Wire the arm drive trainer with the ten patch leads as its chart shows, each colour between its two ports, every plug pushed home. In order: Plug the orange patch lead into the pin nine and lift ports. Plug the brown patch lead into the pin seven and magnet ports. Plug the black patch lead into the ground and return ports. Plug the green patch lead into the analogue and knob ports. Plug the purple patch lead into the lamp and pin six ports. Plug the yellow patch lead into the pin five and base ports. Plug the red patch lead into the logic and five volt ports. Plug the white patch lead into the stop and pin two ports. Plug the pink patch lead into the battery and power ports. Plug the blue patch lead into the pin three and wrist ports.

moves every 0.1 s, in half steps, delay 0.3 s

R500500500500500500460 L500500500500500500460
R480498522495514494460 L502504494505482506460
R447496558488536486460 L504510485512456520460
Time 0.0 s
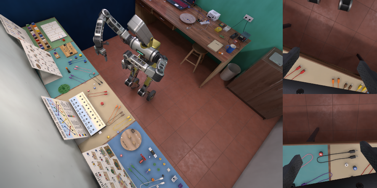C562 R417757484500600500577500437110e424691556 L485752441500600500578500437110e545709403

R430502583481552475460 L506512479517438526460
R433514589480556467460 L507512478521434529460
R453526570483544466500 L505510481520444523500
R477532543489528471500 L504508485515460517500
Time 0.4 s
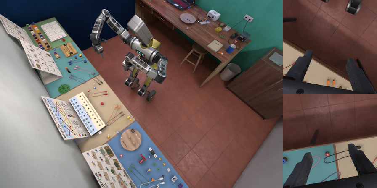C562 R408756495509599491561487422038e422701569 L485754438488599506591514460035e554712400

R490532525491518475500 L503506487511470511500e538508497
R494530518492516478500 L503504490511474509500
R496528515492514478500e484626498 L502504491511476509500
R507546501490512467500e491624493 L503506487517466514500
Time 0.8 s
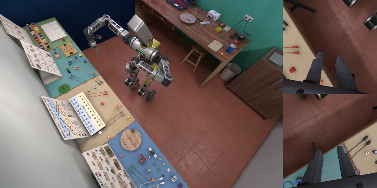C562 R402761505525594477537469413028e420719580 L486755435472596510595529491024e564715398

R522576484488510447500e497586490 L506510479527450521500
R532574472489502449500 L508508481528452519500
R530546468493496467500e492528481 L505506487523466513500
R523526470498494480500e489540471 L503504490518478509500
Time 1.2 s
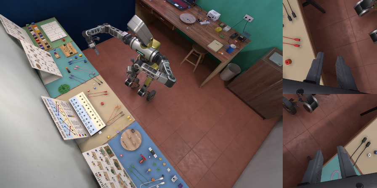C562 R402770506543584467520456413028e418743581 L487756432461591513591536518024e572718397

R523522470500492484500 L502504491514480508500
R523522470500492484500 L502504491514480508500
R525522468501490483500 L503504490517478508500
R542524449505482481500e485548432 L507506485529468512500
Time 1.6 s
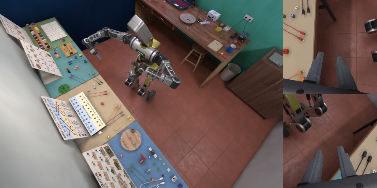C562 R409780499564569466511448415028e416755575 L488758429448584516579540547024e584724398

R563524422509470479500e476540400 L507508478542456518500
R573518410517458485500e470520375 L508508473551452519500
R572508414525454494500e471496361 L510508475554454519500
R554496431529458508500e479474372 L507508478550458517500
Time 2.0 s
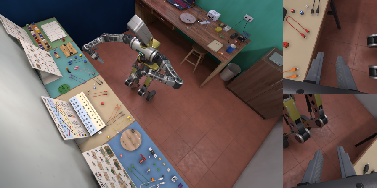C562 R418785488577560478515449415028e413765560 L489759426436575519561534572024e593729400

R535486449528464519500e485456386 L508506481545464514500
R519482459527468527500e486426401 L506504482537470514500
R505474468530472533500e491398411 L504502488521482509500
R490466477531478542500e498376418 L502502497508494503500
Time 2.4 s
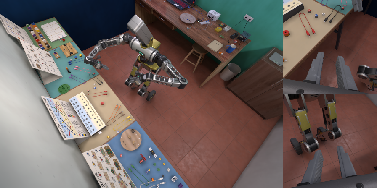C562 R429786474578562511540465415028e409763539 L490760422423560521535511593024e603734405

R485470486523486533500e505400445
R491486495510494516500e507452475
R497498500
hold
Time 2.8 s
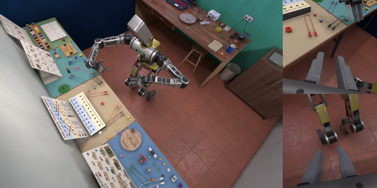C562 R429779467554574540561498421028e407739517 L491761420418553521524500597024e608736408

hold
B503500504
B510500515
L498500499 B521501529
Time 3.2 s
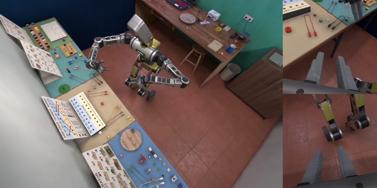C562 R429779467553574541562500421028e408737516 L491761420418553521524500597024e608736408

R500502497 L500500497 B531501543
R501502496 B540502555
L501500499 B546502565
B550503571
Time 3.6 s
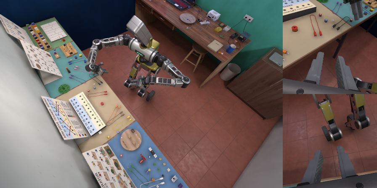C562 R428779453550574545567500426028e403737501 L494761411416553514517500599024e612736408

B552504574
B552504574
B550503571
R500500500 B546503565
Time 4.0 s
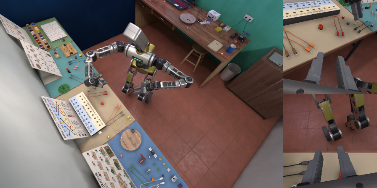C562 R431779416540574554581500441028e397738458 L504761389415553497496500600024e620736410

R500500500498500501500 L500500500 B539502556
B531502544
R499498503 B521501531
R497498503500500500500 B511500516
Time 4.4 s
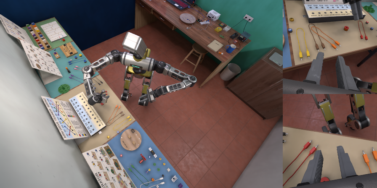C562 R441779382528574561591500458028e400738416 L518761369417553481477500597024e627736413

L496498501
L497498503
hold
hold
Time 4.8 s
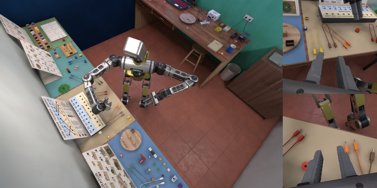C562 R445779372524574563593500464028e402737404 L523761364419553476471500596024e630736414

hold
R506504500
R538528494500506500500e514500486
R572556487500510500500e528508478
R588568485500512500500e540522469
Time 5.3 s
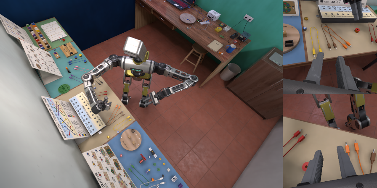C562 R445779373524574562593500464028e402737405 L522761364419553476472500596024e629736414

R585566486500512500500
R555542491
R520516496500504500500
hold
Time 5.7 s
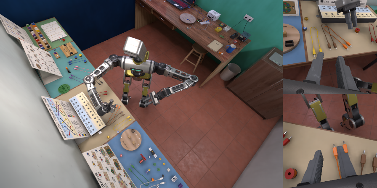C562 R459790371528574561590500457028e409741399 L522761364419553476471500596024e629736414

hold
hold
hold
R501520504498500501494
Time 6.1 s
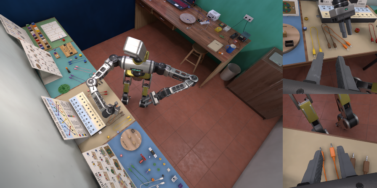C562 R464794370530574560589500455028e411743398 L522761364419553476471500596024e629736414

R506540509
R506550510499498498500
R506548509
R505542507
R503534507
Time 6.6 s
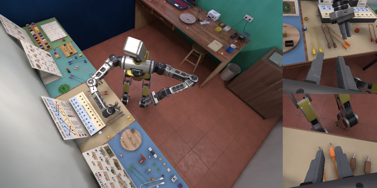C562 R465798371530575559589500455022e410745398 L522761364419553476471500596024e629736414

R502530506
R502526506
R501516504
R501506502
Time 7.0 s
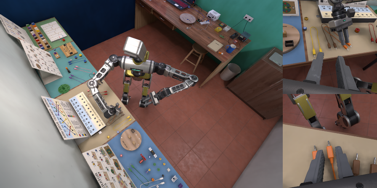C562 R465807372530574560590499456022e411749399 L522761364419553476471500596024e629736414

hold
hold
R500500500500500500478 L500500500500500500516
hold
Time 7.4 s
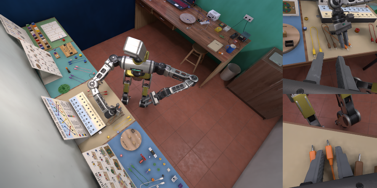C562 R466810373530574560590499456022e411751399 L522761364419553476471500596024e629736414

hold
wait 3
R500486500
R500462500500502500500
R501442497497504497500
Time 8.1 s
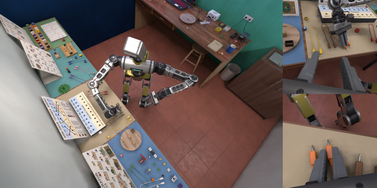C562 R466810373530574560590499456011e411751399 L522761364419553476471500596040e629736414

R503436497493506494500e477466511
R504432499493508492500e474466515
R504428499492510490500e469466521
R503412497491512488500
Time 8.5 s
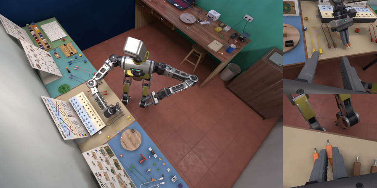C562 R466802373532575558589497454011e408746400 L522761364419553476471500596040e629736414

R505392496490514487500
R507378495487516484500
R507374495485520482500
R506372493484522481500e469456536
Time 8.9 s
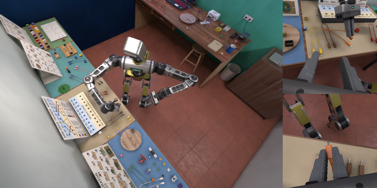C562 R467785372542576550584488447011e401738405 L522761364419553476472500596040e629736414

R506372493481522479500e472458537
R506372493480522478500e475464536
R506372493480524478500e479466534
R512374491480524478500e487466527
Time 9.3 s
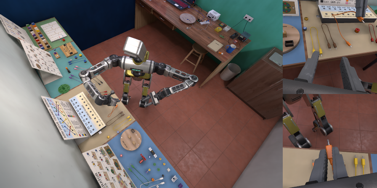C562 R468758371558574533573471438011e395729412 L522761364419553476472500596040e629736414

R522376491480524478500e492468523
R536384492480526476500
R549394494478526476500
R560406494478526476500
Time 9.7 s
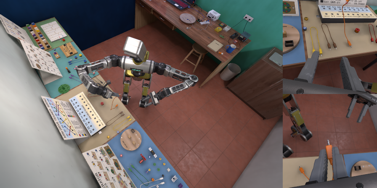C562 R470734370572568514558453433011e392724417 L522761364419553476472500596040e629736414

R568414493479524478500
R562424495481522479500
R548436496485518482500e509470505
R542450497488514485500
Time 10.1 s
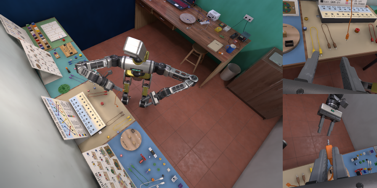C562 R481709368583554486533433434011e393716419 L522761364419553476471500596040e629736414

R548464496489514487500
R553476498489512489500
R549482500490510491500
R536488499493508494500
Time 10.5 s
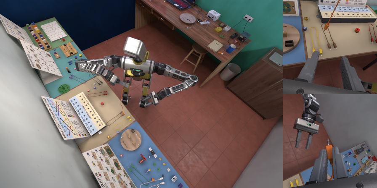C562 R492696367586542471516423438011e395711419 L522761364419553476471500596040e629736414

hold
R503500501499500498500
hold
R500500500
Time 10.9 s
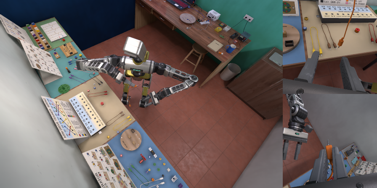C562 R501693367586535462508419442011e398707418 L522761364419553476471500596040e629736414

hold
hold
hold
hold
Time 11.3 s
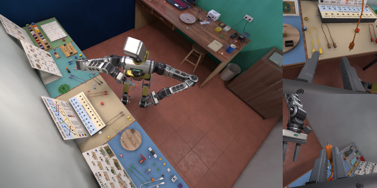C562 R501693367586534463507419442011e398707418 L522761364419553476471500596040e629736414

hold
hold
hold
hold
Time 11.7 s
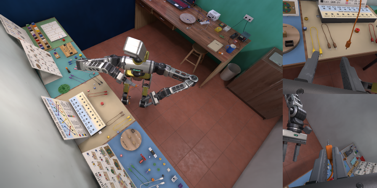C562 R501693367586534463507419442011e398707418 L522761364419553476471500596040e629736414

hold
hold
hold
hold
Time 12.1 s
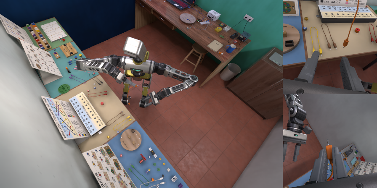C562 R501693367586534463507419442011e398707418 L522761364419553476471500596040e629736414

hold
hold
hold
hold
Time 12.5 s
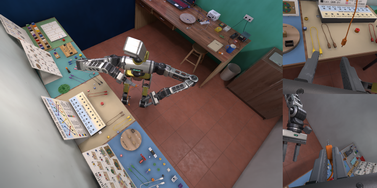C562 R501693367586534463507419442011e398707418 L522761364419553476471500596040e629736414

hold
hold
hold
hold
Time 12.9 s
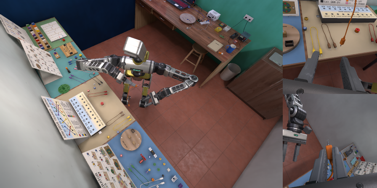C562 R501693367586534463507419442011e398707418 L522761364419553476471500596040e629736414

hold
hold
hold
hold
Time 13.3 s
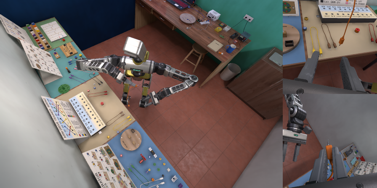C562 R501693367586534463507419442011e398707418 L522761364419553476471500596040e629736414

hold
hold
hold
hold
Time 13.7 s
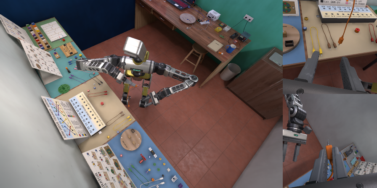C562 R501693367586534463507419442011e398707418 L522761364419553476471500596040e629736414

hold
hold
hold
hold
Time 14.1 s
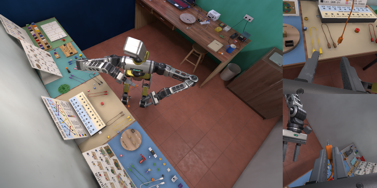C562 R501693367586534463507419442011e398707418 L522761364419553476471500596040e629736414

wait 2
B500500498
B501500491
B502500480
R497500499 B504500467
L498500501 B506500456
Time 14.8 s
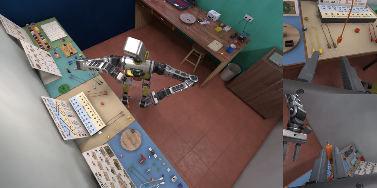C562 R501693367586534462507419442011e397707419 L522761364419553476472500596040e629736413

L497500499 B507500446
L497500499 B508499437
R498500501 B509499430
B509499425
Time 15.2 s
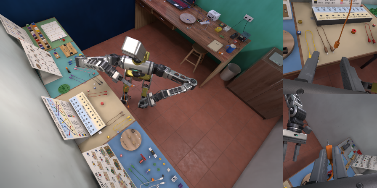C562 R490693366582534453501419442011e392707431 L511761362417553485482500598040e621736396

B510500422
B510500421
B510499421
B510499424
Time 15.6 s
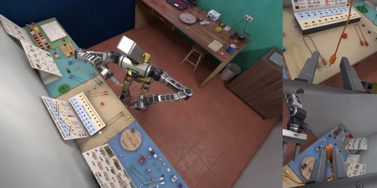C562 R469693369570534437489419443011e386708453 L488761360415553503503500600040e602736369

B509499428
B508499435
B507500443
B506500452
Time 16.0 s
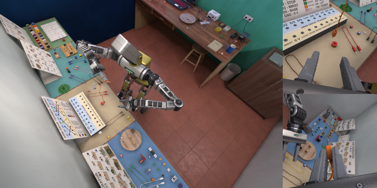C562 R447693376554534423476419447011e386708477 L463761363418553522526500597040e577736346

B505500463
B503500475
R501500498 B502500487
R504500497 L504500497
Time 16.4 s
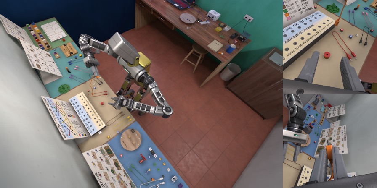C562 R433693384541534415468419452011e388708492 L447761369423553535541500591040e559736335

hold
hold
hold
hold
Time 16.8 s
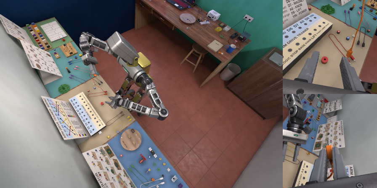C562 R430693386538534414466419453011e389707494 L444761370424553538544500590040e556736333

hold
hold
hold
hold
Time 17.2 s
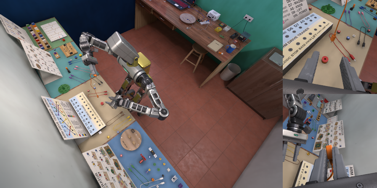C562 R430693386538534414466419453011e389707494 L444761370424553537544500590040e556736333

hold
hold
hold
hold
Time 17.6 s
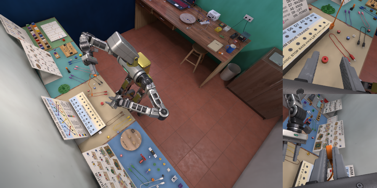C562 R430693386538534414466419453011e389707494 L444761370424553537544500590040e556736333

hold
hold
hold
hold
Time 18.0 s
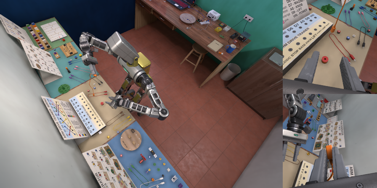C562 R430693386538534414466419453011e389707494 L444761370424553537544500590040e556736333

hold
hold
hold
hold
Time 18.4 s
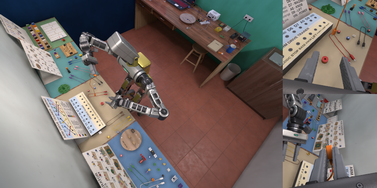C562 R430693386538534414466419453011e389707494 L444761370424553537544500590040e556736333

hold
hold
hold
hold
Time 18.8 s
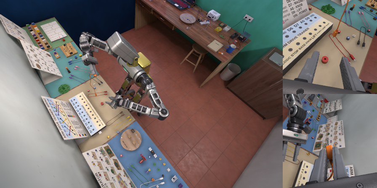C562 R430693386538534414466419453011e389707494 L444761370424553537544500590040e556736333

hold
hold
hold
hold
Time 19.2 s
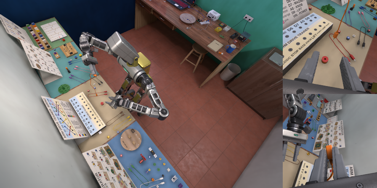C562 R430693386538534414466419453011e389707494 L444761370424553537544500590040e556736333

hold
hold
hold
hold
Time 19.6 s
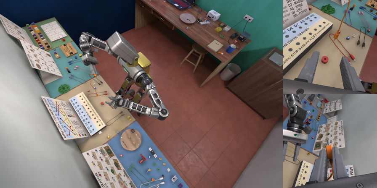C562 R430693386538534414466419453011e389707494 L444761370424553537544500590040e556736333

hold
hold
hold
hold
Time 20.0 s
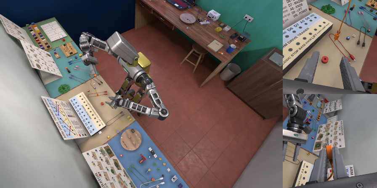C562 R430693386538534414466419453011e389707494 L444761370424553537544500590040e556736333

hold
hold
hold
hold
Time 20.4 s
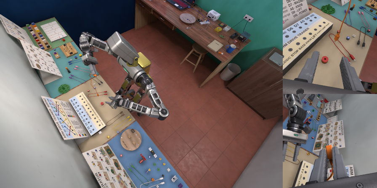C562 R430693386538534414466419453011e389707494 L444761370424553537544500590040e556736333

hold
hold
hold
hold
